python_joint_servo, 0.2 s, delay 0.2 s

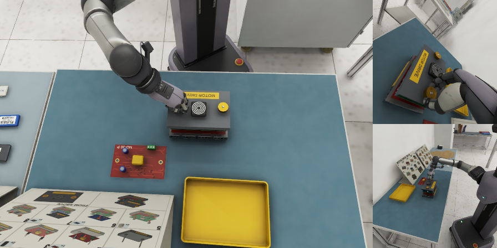R joints 150 102 47 103 -77 -78 -34, 414 -381 121, -1 -2 -100, 78 63 -2, 19, tips 13 23 104, 20 56 105, 4 54 105, -9 36 47. Torso joints 623. Base. Camera 717 -472 775, -34 13 -93, 47 88 -5
arm.servo_j([2.622, 1.781, 0.817, 1.791, -1.347, -1.363, -0.598])
arm.gripper.move(0.019)
arm.move_thumb(0.013, 0.023, 0.104)
arm.move_index(0.020, 0.056, 0.105)
arm.move_middle(0.004, 0.054, 0.105)
arm.move_ring(-0.009, 0.036, 0.047)
torso.move(0.623)
base.move(0.000, 0.000, 0.000)

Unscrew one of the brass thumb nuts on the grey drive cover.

arm.servo_j([2.431, 1.306, 0.628, 1.343, -0.720, -1.631, -1.731])
arm.gripper.move(0.004)
arm.move_thumb(0.015, 0.039, 0.100)
arm.move_index(0.019, 0.048, 0.103)
arm.move_middle(0.005, 0.046, 0.102)
arm.move_ring(-0.009, 0.036, 0.048)
base.move(0.000, 0.000, -0.001)
